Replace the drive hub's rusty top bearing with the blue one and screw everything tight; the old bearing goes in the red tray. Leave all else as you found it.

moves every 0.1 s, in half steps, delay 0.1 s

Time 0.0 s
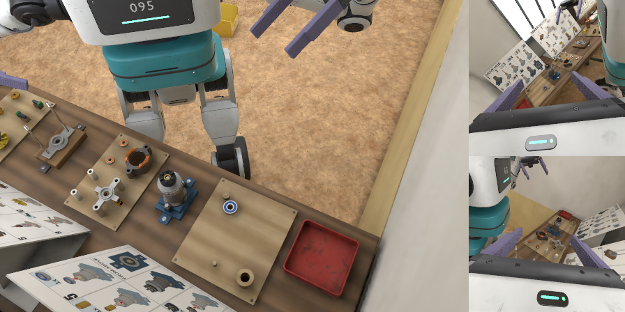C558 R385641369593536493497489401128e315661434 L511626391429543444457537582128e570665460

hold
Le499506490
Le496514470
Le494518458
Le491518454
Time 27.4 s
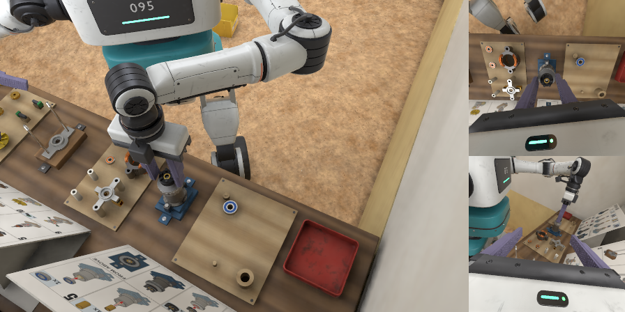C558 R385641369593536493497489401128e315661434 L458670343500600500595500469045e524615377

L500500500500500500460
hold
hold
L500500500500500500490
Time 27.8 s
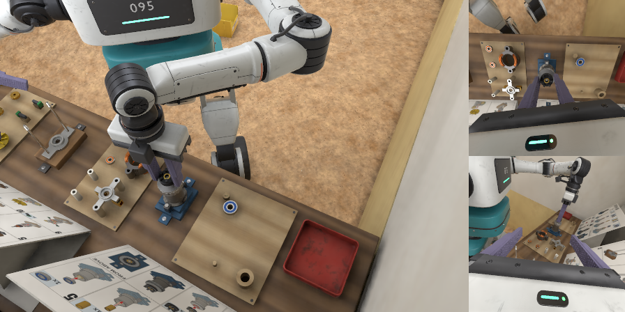C558 R385641369593536493497489401128e315661434 L458669343500600500595500469033e524615377

L500500500500492500490
L500500500500454500490
L500500500500412500500
L500500500500396500500
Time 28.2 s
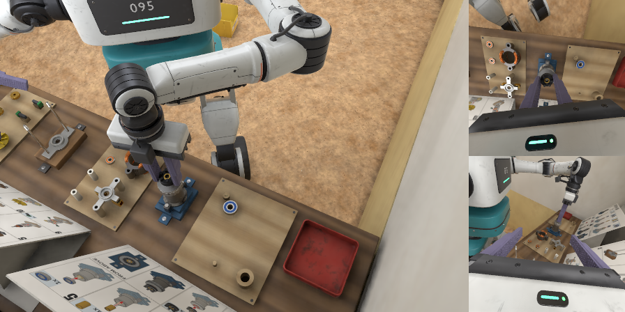C558 R385641369593536493497489401128e315661434 L458669343500600500600500494033e524614377

L500500500502392501500
L500500500500392500500
L500500500500392500500
L500500500500392500500
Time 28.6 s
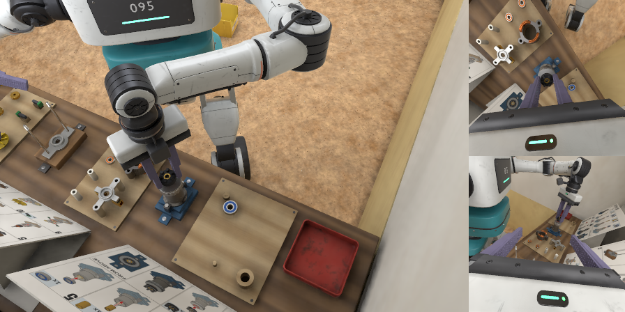C558 R385641369593536493497489401128e315661434 L458669343500600500573500569033e524612377

L500500500500390500500e503484504
L500500500500390500500
L500500500500392500500
L500500500500392500500
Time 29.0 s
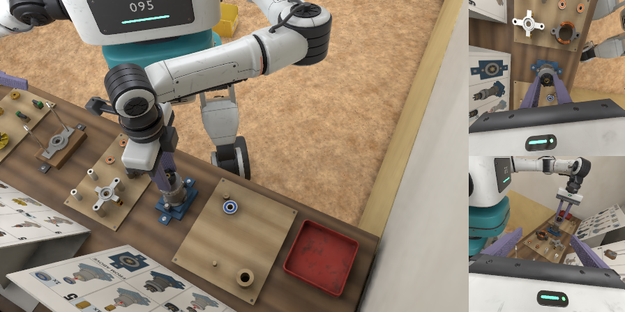C558 R385641369593536493497489401128e315661434 L458669343500600500498500600033e524610378

L500500500500392500500
L500500500500392500500
L500500500500392500500
L500500500500392500500
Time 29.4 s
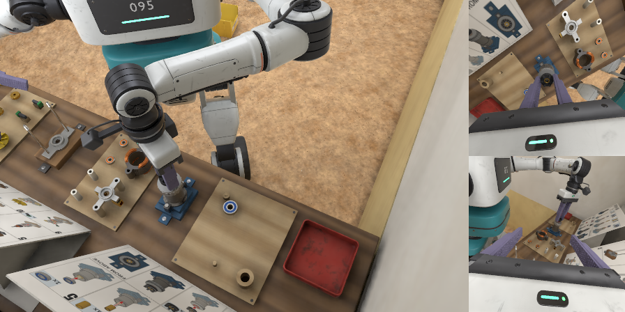C558 R385641369593536493497489401128e315661434 L458669343500600500425500566033e524607378

L500500500500392500500
L500500500501392498500e495482504
L500500500501392498500
L500500500501390498500
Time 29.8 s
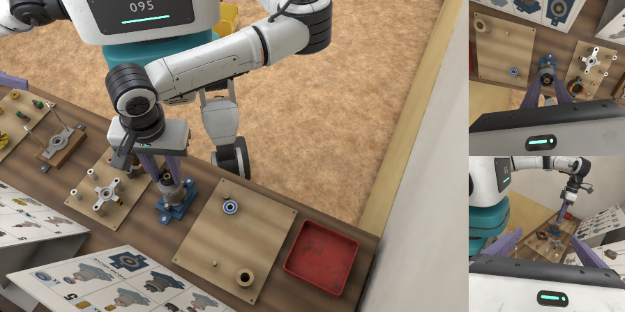C558 R385641369593536493497489401128e315661434 L458669343500600500401500490033e524604379

L500500500500390500500
L500500500500392500500
L500500500501392498500
L500500500501392498500e492476507
